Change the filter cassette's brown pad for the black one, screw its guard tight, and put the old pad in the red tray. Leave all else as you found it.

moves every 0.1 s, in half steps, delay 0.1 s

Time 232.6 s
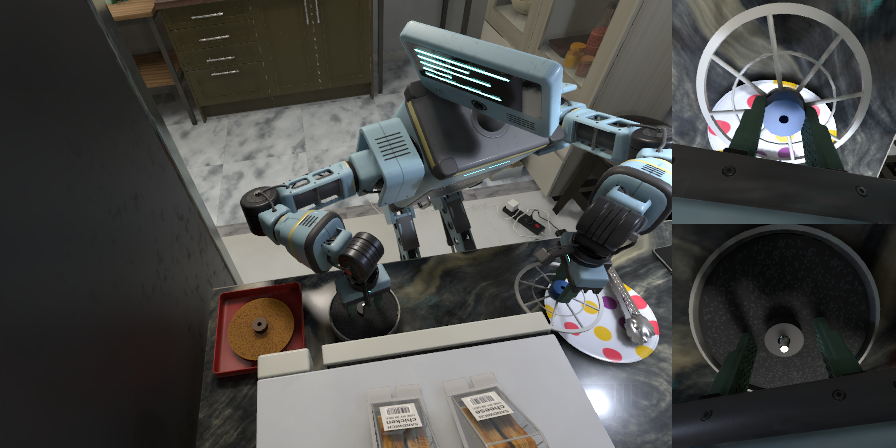C549 R497704363500600500406500466056e439666412 L600683358500600500510500600034e654639412

R500464500
R500440500
R500428500
R500438500
R500460500
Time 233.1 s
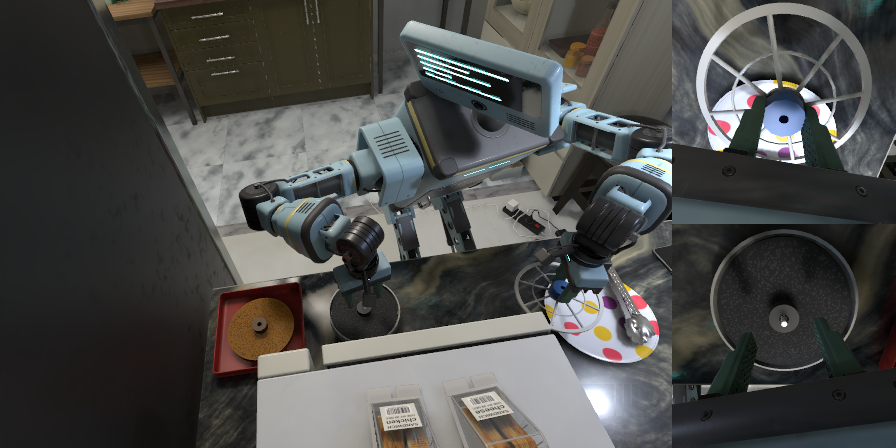C549 R497690363501600500406500466056e440658410 L600683358500600500510500600034e654639412

R500480500
hold
hold
hold
B500499497
B499495487
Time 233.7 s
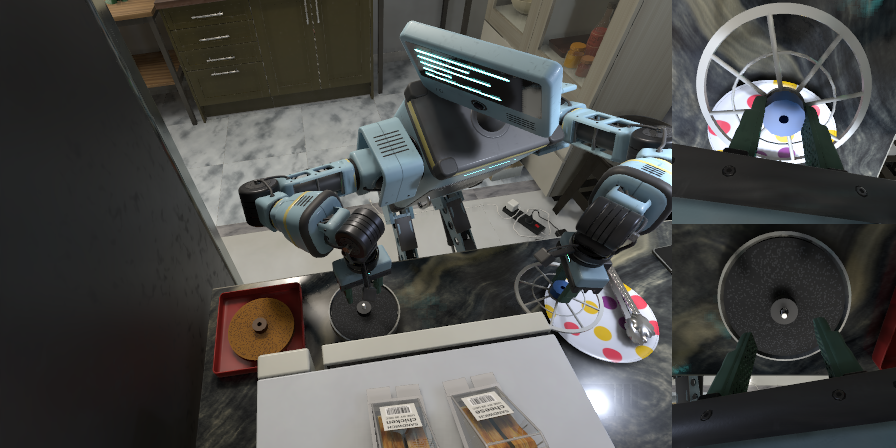C549 R496687363500600500406500466056e440656410 L599683358500600500510500600034e654639412

B497490472
B496484458
B495480447
B494477438
B493475431
